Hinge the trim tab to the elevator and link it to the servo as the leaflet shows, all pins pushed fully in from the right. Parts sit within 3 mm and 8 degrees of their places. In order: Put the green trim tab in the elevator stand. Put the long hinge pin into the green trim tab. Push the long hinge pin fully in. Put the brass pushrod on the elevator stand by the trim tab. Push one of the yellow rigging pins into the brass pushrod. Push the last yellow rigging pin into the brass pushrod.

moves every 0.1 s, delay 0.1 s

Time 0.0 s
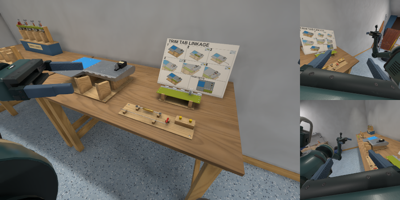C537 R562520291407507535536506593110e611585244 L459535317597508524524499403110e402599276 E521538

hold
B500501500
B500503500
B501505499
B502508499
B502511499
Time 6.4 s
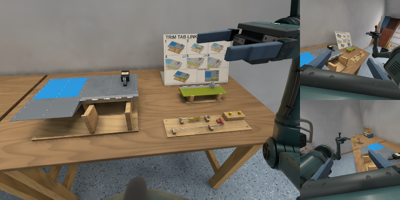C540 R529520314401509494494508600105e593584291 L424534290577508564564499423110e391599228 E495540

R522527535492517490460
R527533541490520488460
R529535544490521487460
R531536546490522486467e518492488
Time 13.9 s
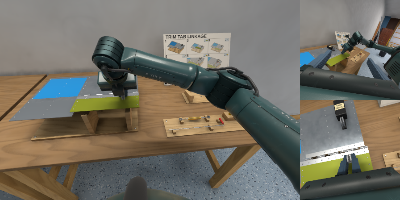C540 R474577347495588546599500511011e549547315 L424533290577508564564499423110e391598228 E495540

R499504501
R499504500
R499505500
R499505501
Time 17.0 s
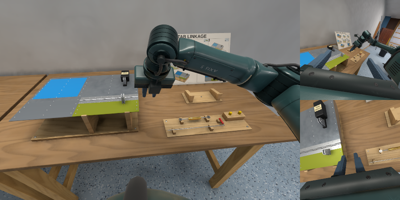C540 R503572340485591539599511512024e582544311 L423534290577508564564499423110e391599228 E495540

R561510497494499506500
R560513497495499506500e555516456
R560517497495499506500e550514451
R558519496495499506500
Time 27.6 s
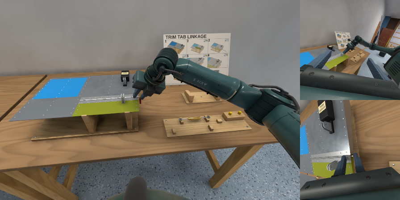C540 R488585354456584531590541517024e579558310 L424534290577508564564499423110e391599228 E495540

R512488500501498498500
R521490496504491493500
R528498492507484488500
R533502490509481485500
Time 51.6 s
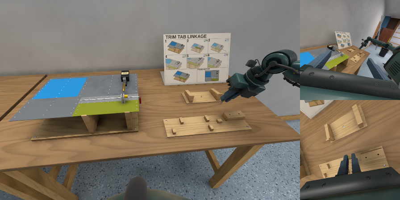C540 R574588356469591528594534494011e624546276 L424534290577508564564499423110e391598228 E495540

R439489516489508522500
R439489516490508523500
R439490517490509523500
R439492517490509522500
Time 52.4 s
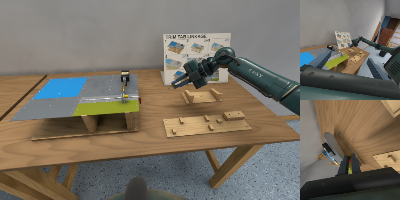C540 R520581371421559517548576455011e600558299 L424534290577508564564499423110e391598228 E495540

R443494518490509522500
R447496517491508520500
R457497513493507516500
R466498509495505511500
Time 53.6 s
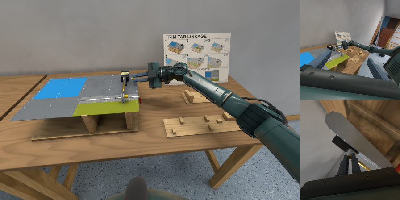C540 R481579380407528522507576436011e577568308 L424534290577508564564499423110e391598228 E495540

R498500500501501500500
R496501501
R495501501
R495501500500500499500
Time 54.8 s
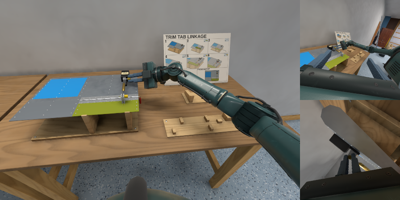C540 R475579379407528523508577436011e573568309 L423534290577508564564499423110e391598228 E495540

R495501500
R495500500
hold
hold
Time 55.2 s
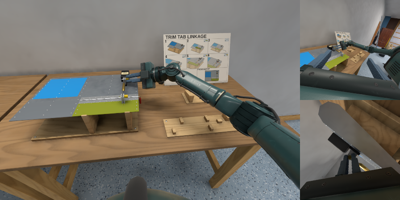C540 R473579379407528523508577436011e572567309 L424534290577508564564499423110e391598228 E495540

hold
R500500500500500500510
R500500500500500500509
hold
hold
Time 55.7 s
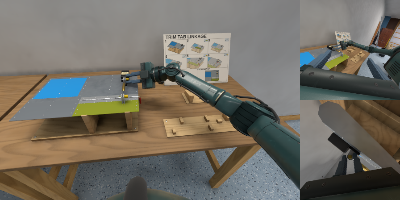C540 R473579379407528523508577436020e572567309 L424534290577508564564499423110e391598228 E495540

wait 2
R510499501
R521496501500500500531
R529489497
R534482491
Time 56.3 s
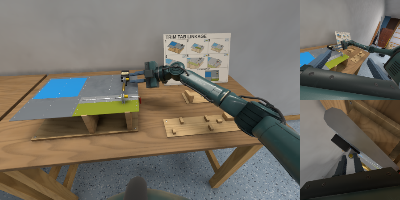C540 R481577379407528523508577436030e578567308 L423534290577508564564499423110e391598228 E495540

R539474486
R538472484
R530477486
R519485491
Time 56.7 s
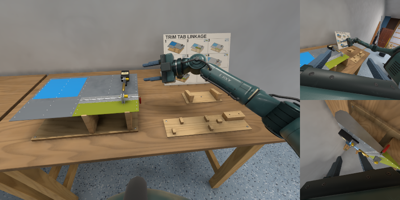C540 R497566373407529523507577436051e593563302 L423534290577508564564499423110e391599228 E495540

R509492496
hold
hold
hold
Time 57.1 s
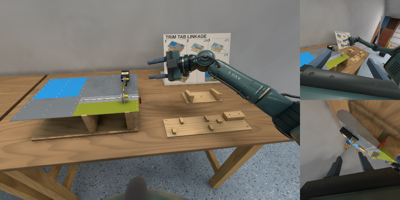C540 R499564372407528523508577436051e596562301 L423534290577508564564499423110e391598228 E495540

hold
hold
hold
hold
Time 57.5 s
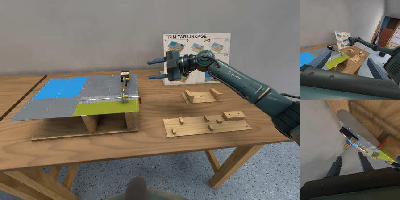C540 R499564372407528523508577436051e596562301 L424534290577508564564499423110e391598228 E495540

hold
hold
hold
hold
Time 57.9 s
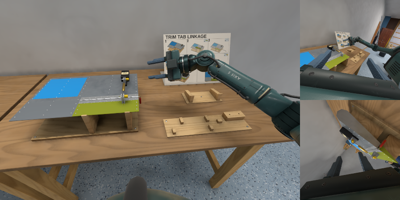C540 R499564372407528523508577436051e596562301 L424534290577508564564499423110e391598228 E495540

done
